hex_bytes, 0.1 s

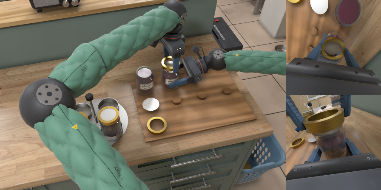R 73 764 758, -94 26 -20, -21 0 98, 71. L 77 681 759, 0 100 -1, -36 0 93, 71. Camera 811, -3 75 66, 100 5 0

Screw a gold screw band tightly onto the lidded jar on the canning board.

80080080080080080070B7FF7FD8398008008006DD
